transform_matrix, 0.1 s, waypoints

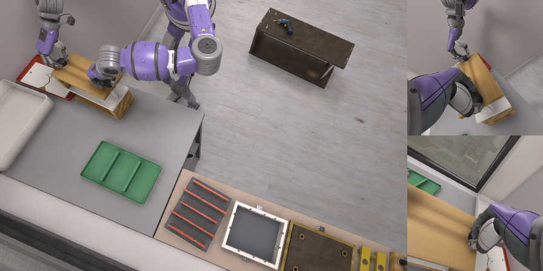R 551 -70 987, -1 0 -100, 99 12 -1, 21, tips 15 29 124, 21 64 125, 4 67 125, -13 60 122. L 488 145 986, 0 0 -100, -34 94 0, 23, tips 16 -31 124, 20 -69 125, 4 -68 125, -13 -67 122. Base. Camera 621 741 1721, -28 -22 -94, -67 74 3
right matrix: -0.120 0.993 -0.005 0.551 0.993 0.120 0.000 -0.070 0.001 -0.005 -1.000 0.987; gripper: 0.021; thumb: 0.015 0.029 0.124; index: 0.021 0.064 0.125; middle: 0.004 0.067 0.125; ring: -0.013 0.060 0.122
left matrix: -0.941 -0.339 0.000 0.488 -0.339 0.941 0.004 0.145 -0.001 0.004 -1.000 0.986; gripper: 0.023; thumb: 0.016 -0.031 0.124; index: 0.020 -0.069 0.125; middle: 0.004 -0.068 0.125; ring: -0.013 -0.067 0.122
base: 0.000 0.000 0.000

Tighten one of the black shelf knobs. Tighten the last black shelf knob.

right matrix: 0.618 0.786 0.005 0.554 0.786 -0.618 -0.003 -0.070 0.001 0.006 -1.000 0.988; gripper: 0.006; thumb: 0.019 0.057 0.113; index: 0.020 0.045 0.118; middle: 0.004 0.055 0.121
left matrix: -0.902 0.432 -0.002 0.487 0.432 0.902 0.003 0.143 0.003 0.002 -1.000 0.987; gripper: 0.008; thumb: 0.018 -0.057 0.113; index: 0.020 -0.052 0.120; middle: 0.005 -0.059 0.122; ring: -0.013 -0.064 0.122
base: 0.000 -0.001 -0.001
